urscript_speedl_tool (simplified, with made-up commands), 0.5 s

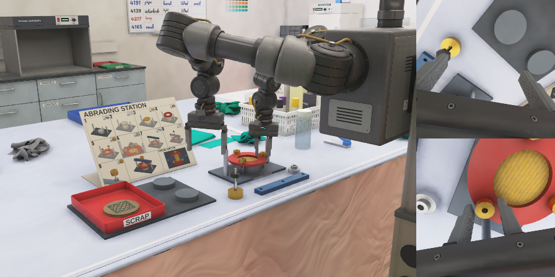R 205 522 1610, -1 100 0, -98 -1 19, 37. L -13 425 1362, 0 100 0, -93 0 37, 110. Base. Camera 596, 0 28 96, 100 2 0

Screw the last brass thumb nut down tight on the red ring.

right: speedl(in_tool([0.000, 0.000, 0.000, 0.00, 0.00, 0.01]), a=5)
right: rq_move(221)
left: speedl(in_tool([0.000, 0.000, 0.000, 0.00, 0.00, 0.00]), a=5)
left: rq_move(0)
set_base([0.000, 0.000, 0.000])
